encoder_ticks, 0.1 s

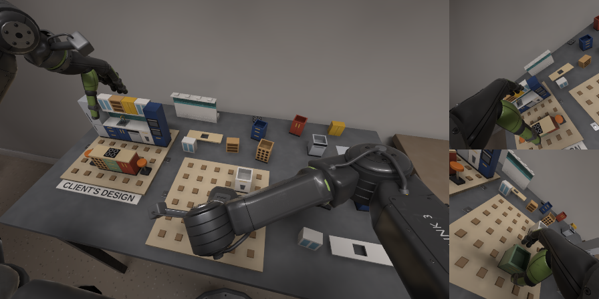R joints 78 -1 -100 120 -137 107 -61, 312 80 87, 0 0 -100, 100 0 0, 69, tips 15 5 125, 24 89 126, 6 89 126, -10 41 61, -21 39 56. L joints 54 69 -20 108 70 -96 25, 462 398 295, -1 0 -100, -100 -1 1, 96, tips 15 12 123, 21 -106 124, 4 -106 125, -13 -107 122, -28 -104 102. Torso joints 461. Base. Head 12 47. Camera 101 20 579, 66 14 -73, 21 -98 0
2937,2033,908,3416,490,3267,1350,69,15,5,125,24,89,126,6,89,126,-10,41,61,-21,39,56,2663,2829,1825,3282,2845,958,2333,96,15,12,123,21,-106,124,4,-106,125,-13,-107,122,-28,-104,102,461,0,0,2048,2185,2583

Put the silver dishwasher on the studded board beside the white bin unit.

3037,2063,912,3438,575,3216,1364,93,15,-8,125,24,101,125,6,101,126,-10,41,63,-21,39,57,2672,2826,1823,3279,2845,952,2332,96,15,12,123,21,-106,124,4,-106,125,-13,-107,122,-28,-104,102,458,0,0,2048,2185,2583
